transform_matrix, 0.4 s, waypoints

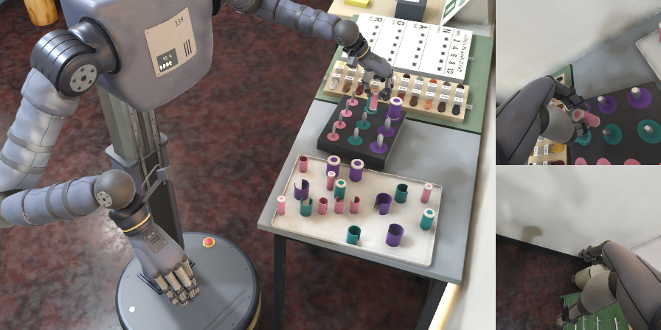R 405 -304 283, 0 0 -100, 100 0 0, 96, tips 15 -12 123, 21 106 124, 4 106 125, -13 107 122, -28 104 102. L 330 564 171, 0 0 -100, -82 -58 -1, 14, tips 15 -31 124, 24 -60 125, 6 -60 125, -10 -42 56, -22 -41 51. Base. Camera 946 -647 1234, -48 50 -72, 74 67 -3
right matrix: 0.000 1.000 -0.001 0.405 1.000 0.000 0.001 -0.304 0.001 -0.001 -1.000 0.283; gripper: 0.096; thumb: 0.015 -0.012 0.123; index: 0.021 0.106 0.124; middle: 0.004 0.106 0.125; ring: -0.013 0.107 0.122; little: -0.028 0.104 0.102
left matrix: 0.578 -0.816 0.005 0.330 -0.816 -0.578 0.002 0.564 0.001 -0.005 -1.000 0.171; gripper: 0.014; thumb: 0.015 -0.031 0.124; index: 0.024 -0.060 0.125; middle: 0.006 -0.060 0.125; ring: -0.010 -0.042 0.056; little: -0.022 -0.041 0.051
base: 0.000 0.000 0.000

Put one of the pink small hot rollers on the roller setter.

right matrix: 0.000 1.000 0.000 0.404 1.000 0.000 0.000 -0.305 0.000 0.000 -1.000 0.283
left matrix: 0.580 -0.815 0.005 0.247 -0.815 -0.580 0.004 0.608 -0.001 -0.006 -1.000 0.172; gripper: 0.000; thumb: 0.016 -0.039 0.122; index: 0.023 -0.055 0.124; middle: 0.006 -0.057 0.124; ring: -0.010 -0.043 0.056; little: -0.022 -0.042 0.051
